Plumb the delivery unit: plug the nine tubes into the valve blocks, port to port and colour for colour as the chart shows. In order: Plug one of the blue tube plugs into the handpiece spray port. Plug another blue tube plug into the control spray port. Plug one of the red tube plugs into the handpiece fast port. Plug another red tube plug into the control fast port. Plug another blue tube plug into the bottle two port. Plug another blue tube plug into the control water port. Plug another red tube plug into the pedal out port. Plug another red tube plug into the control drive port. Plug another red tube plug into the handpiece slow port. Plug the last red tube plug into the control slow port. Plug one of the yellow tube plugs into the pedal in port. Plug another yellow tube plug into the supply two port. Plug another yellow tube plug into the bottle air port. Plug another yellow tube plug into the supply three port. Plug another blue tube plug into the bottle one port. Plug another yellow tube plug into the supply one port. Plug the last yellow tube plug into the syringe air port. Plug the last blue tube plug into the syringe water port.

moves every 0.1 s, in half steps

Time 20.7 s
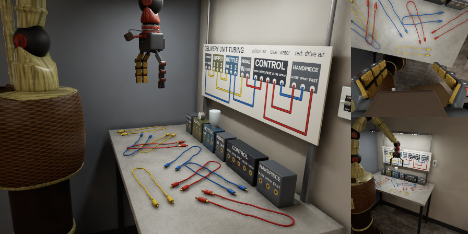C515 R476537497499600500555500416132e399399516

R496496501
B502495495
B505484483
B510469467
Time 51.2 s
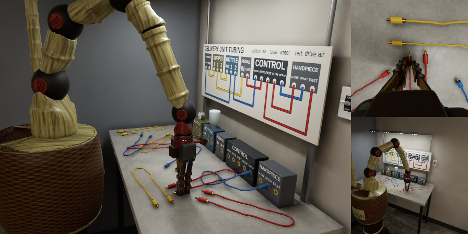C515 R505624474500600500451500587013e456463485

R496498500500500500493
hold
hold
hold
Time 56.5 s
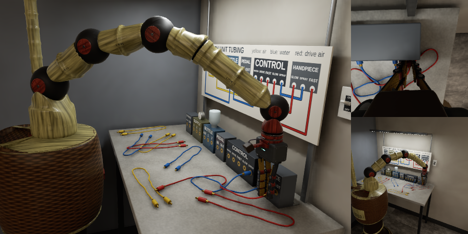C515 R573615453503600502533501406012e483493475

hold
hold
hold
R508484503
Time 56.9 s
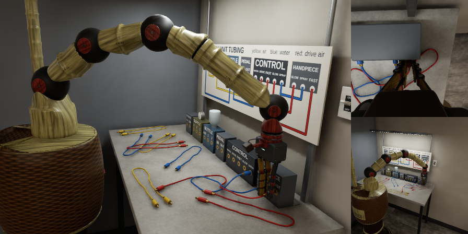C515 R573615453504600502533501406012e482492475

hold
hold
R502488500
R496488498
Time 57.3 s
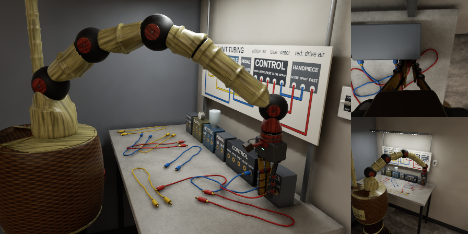C515 R573614453504600502534501406012e482491475

R490490497500498496500
R484494497
R482500497
R486500497
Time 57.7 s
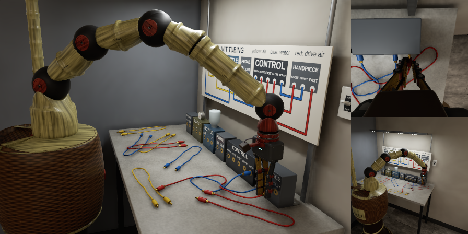C515 R571614452506600502534500406012e480489474

R490502499
hold
Re516506499
hold
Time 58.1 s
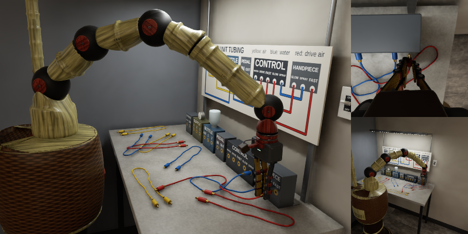C515 R570615452506600502534500406012e480488474

hold
hold
hold
hold
R504496504498500506500
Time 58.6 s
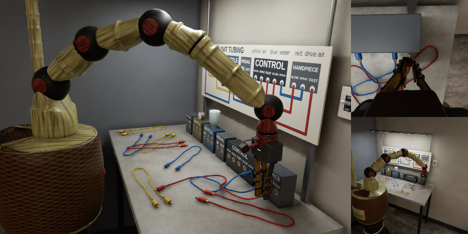C515 R570615452505600502534500406012e480488474

R510496505495500512500
R515496507
R515496507
R513492507
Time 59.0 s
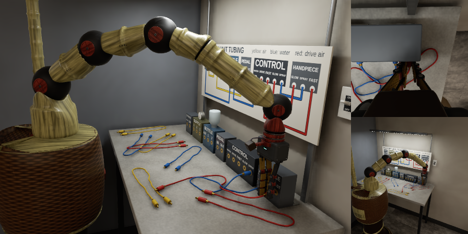C515 R573615453499600500534500406013e483493475

R517494507
R525494510
R533494512
R535492512
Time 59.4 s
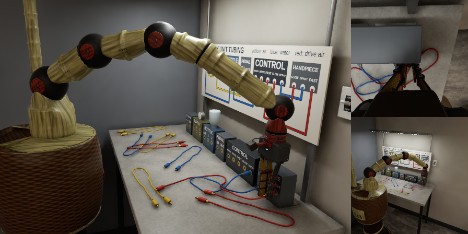C515 R573616453496600500534501406013e485497476

R531488510
R521482507
R506476504
R504474504
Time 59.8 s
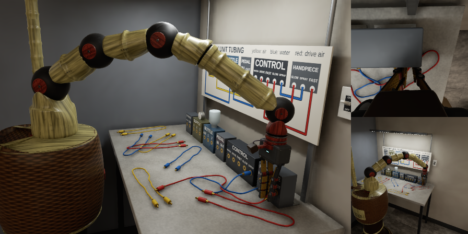C515 R574617453498600500534500406012e485497476

hold
hold
hold
hold
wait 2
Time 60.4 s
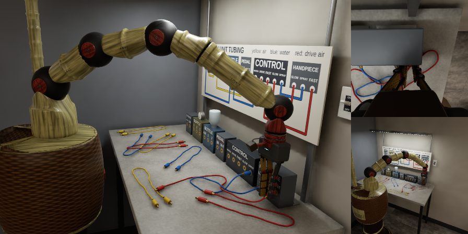C515 R574616454499600500534500406012e485495476

R496490498500498498500
R488490495
R480494495500498498500
R478500498500496498500
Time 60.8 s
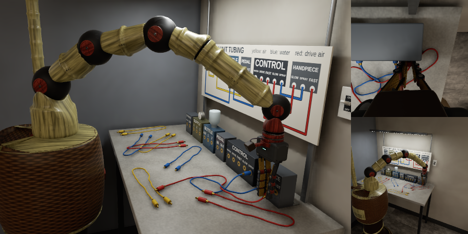C515 R572615453500600500536500407012e483493475

R484500499
hold
R498496500500500502500
hold
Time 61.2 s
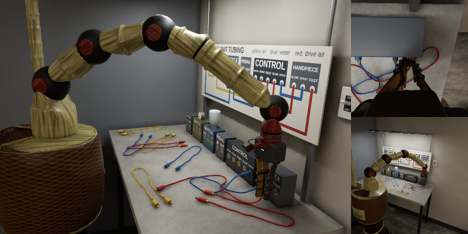C515 R571616453499600500537500407012e483492475

hold
R482498497500508498500
R465498490500518498500
R457498487500536498500
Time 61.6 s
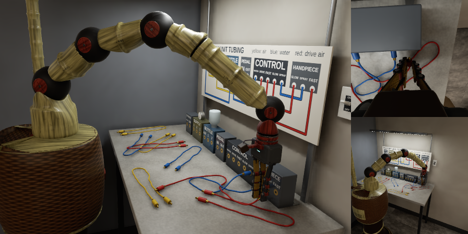C515 R567616451500600500528500404012e481490474

R457500487500554500500
R461506489500562500500
R465512490500560502500
R474516494500544500500
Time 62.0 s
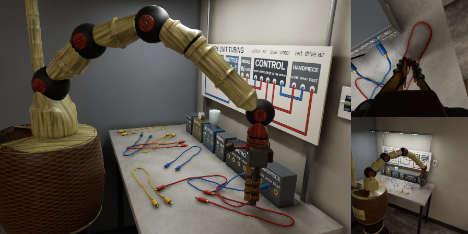C515 R559618449500600500485500401012e478486473

R480522495500528500500
R488522499
R494518500500504500511
R496510502
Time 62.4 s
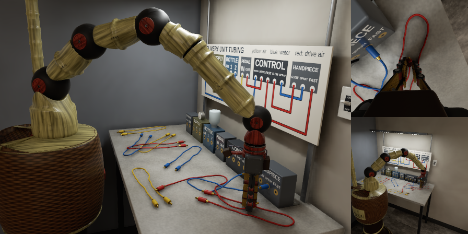C515 R558623448500600500476500403012e478487472

R496502502
hold
hold
hold
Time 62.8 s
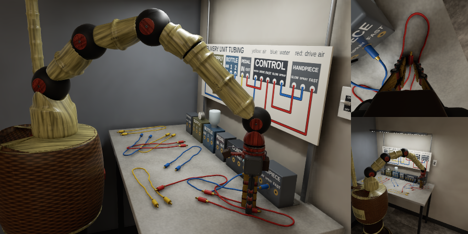C515 R557624448500600500477500403024e478488472

hold
hold
hold
hold
R500498498
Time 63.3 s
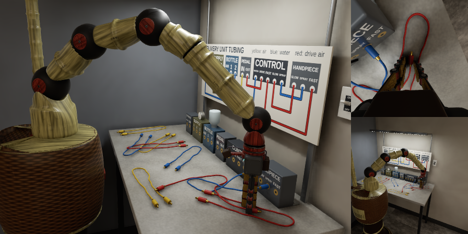C515 R557624448500600500477500403024e478488472

R500500496500500500476
hold
hold
R498494500
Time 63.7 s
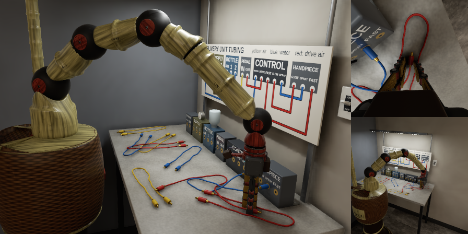C515 R558624447500600500477500403023e478488471

hold
hold
hold
hold
